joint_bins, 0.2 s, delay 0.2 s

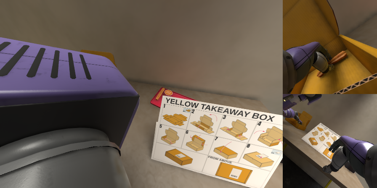R joints -12 24 47 124 117 -83 -75, 258 -269 897, 31 53 -79, 39 68 62, 62, tips 15 8 124, 21 85 125, 4 86 125, -12 86 122. L joints 5 8 77 107 50 -53 -28, 185 641 805, 26 27 -93, -66 -65 -38, 13, tips 16 -35 123, 21 -63 125, 4 -63 125, -13 -60 122. Torso joints 408. Base. Head 59 44. Camera 136 71 1292, 37 62 -69, 86 -51 0

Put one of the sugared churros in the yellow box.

128 128 128 128 128 128 128 166 128 128 128 128 128 128 128 128 128 128 128 128 128 128 128 128 128 128 128 76 128 133 129 128 124 129 128 126 128 128 126 128 128 128 128 128 128 128
